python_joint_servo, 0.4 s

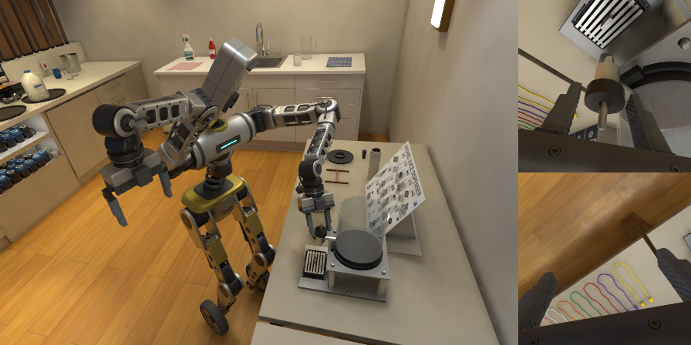R joints 142 -13 97 79 41 103 105, 345 -429 515, 0 0 -100, -10 100 0, 110. L joints 104 25 -112 100 -101 54 -129, 508 32 198, 38 -22 -90, 49 87 0, 51. Torso joints 419. Base. Camera 933 -606 941, -62 56 -55, 71 70 -8
right.servo_j([2.472, -0.224, 1.698, 1.385, 0.716, 1.806, 1.837])
right.gripper.move(0.110)
left.servo_j([1.809, 0.439, -1.956, 1.750, -1.769, 0.942, -2.245])
left.gripper.move(0.051)
torso.move(0.419)
base.move(0.000, 0.000, 0.000)

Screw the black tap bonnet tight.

right.servo_j([2.471, -0.224, 1.699, 1.386, 0.716, 1.804, 1.836])
left.servo_j([1.832, 0.312, -1.975, 1.717, -1.833, 1.118, -1.720])
